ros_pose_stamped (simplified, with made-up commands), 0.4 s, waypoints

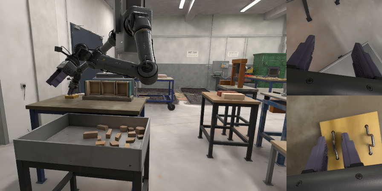R 456 -719 833, 41 -24 -88, -50 -86 0, 28. L 492 305 1056, 67 25 -70, 35 -94 0, 68. Base. Camera 392 1158 1141, -38 -91 -18, -92 39 1
right_pose: {position: {x: 0.4557, y: -0.7193, z: 0.8327}, orientation: {x: 0.936, y: -0.253, z: 0.235, w: 0.064}}
right_gripper: {position: 0.0282}
left_pose: {position: {x: 0.4923, y: 0.3053, z: 1.0557}, orientation: {x: -0.908, y: -0.166, z: -0.379, w: 0.067}}
left_gripper: {position: 0.0682}
base: {forward: 0.0000, left: 0.0000, turn_left: 0.000}

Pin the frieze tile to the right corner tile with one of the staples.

right_pose: {position: {x: 0.4566, y: -0.7191, z: 0.8323}, orientation: {x: 0.936, y: -0.253, z: 0.235, w: 0.064}}
right_gripper: {position: 0.0002}
left_pose: {position: {x: 0.4922, y: 0.3054, z: 1.0555}, orientation: {x: -0.908, y: -0.166, z: -0.379, w: 0.068}}
base: {forward: -0.0001, left: 0.0000, turn_left: 0.000}
